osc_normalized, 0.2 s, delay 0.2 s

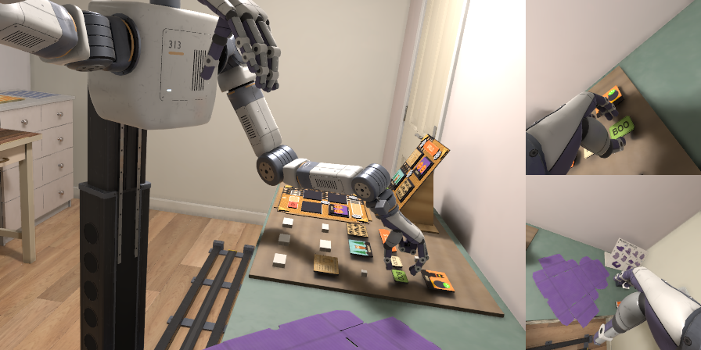R 478 -261 478, 0 0 -100, 100 0 0, 96, tips 15 -12 123, 21 106 124, 4 106 125, -13 107 122, -28 104 102. L 637 246 51, 0 0 -100, -89 -45 0, 40, tips 15 -19 124, 23 -74 125, 6 -75 125, -10 -40 66, -22 -39 60. Base. Camera 884 -794 517, -52 81 -26, 82 56 10

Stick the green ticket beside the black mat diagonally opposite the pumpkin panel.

[0.000, 0.000, 0.000, 0.000, 0.000, 0.000, -1.00, 0.000, 0.000, 0.000, 0.000, 0.000, 0.000, 0.000, 0.000, 0.000, 0.000, 0.000, 0.000, 0.000, 0.000, 0.000, 0.002, 0.000, -0.057, 0.000, 0.000, 0.000, 0.18, -0.001, -0.011, 0.000, 0.000, 0.000, 0.006, 0.000, 0.007, 0.000, -0.004, -0.002, -0.007, 0.004, 0.001, -0.009, 0.000, 0.000, 0.000]
